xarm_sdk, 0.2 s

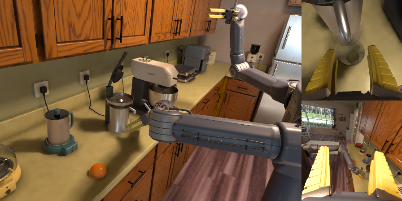R 481 -274 675, 20 98 -7, 98 -20 2, 110. L 768 -1 59, 71 -13 -69, -18 -98 0, 86. Camera 267 902 668, 39 -83 -40, -88 -46 10
right.set_servo_cartesian([481.2, -274.4, 675.4, 163.2, -85.9, 95.2])
right.set_gripper_position(849)
left.set_servo_cartesian([768.5, -0.9, 58.9, 179.9, -46.2, -10.2])
left.set_gripper_position(662)

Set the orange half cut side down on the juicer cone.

right.set_servo_cartesian([481.2, -274.3, 675.4, 163.2, -85.9, 95.2])
left.set_servo_cartesian([731.4, 7.4, 81.9, 179.9, -46.2, -9.7])
left.set_gripper_position(659)
